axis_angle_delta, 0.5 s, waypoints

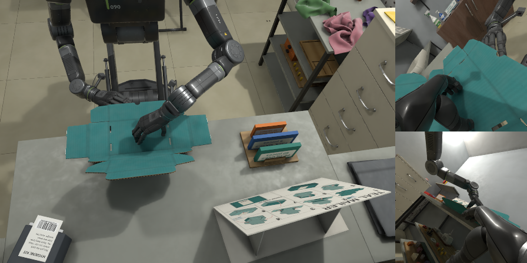R 332 -41 738, 51 67 -53, 31 43 85, 96, tips 15 -12 123, 21 106 124, 4 106 125, -13 106 122, -28 104 102. L 503 43 817, 11 -1 -99, 0 100 -1, 72, tips 15 -3 124, 21 -90 126, 4 -90 125, -12 -91 122, -28 -93 108. Base. Camera 1074 31 1800, -49 16 -86, 16 98 9

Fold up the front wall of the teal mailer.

right position: 0.6 -1.6 5.5; rotation: -0.92 0.20 0.34 20.2; thumb: 0.0 0.0 0.0; index: 0.0 0.0 0.0; middle: 0.0 0.0 0.0; ring: 0.0 0.2 -0.2; little: 0.0 -0.3 0.2
left position: -0.1 0.0 -1.3; rotation: -0.60 0.76 0.25 0.5; gripper: 5.7; thumb: 0.2 -1.0 0.1; index: 0.0 0.5 0.1; middle: 0.0 0.0 0.0; ring: 0.0 0.0 0.0; little: 0.0 -0.1 0.0
base: 0.0 0.0 0.0
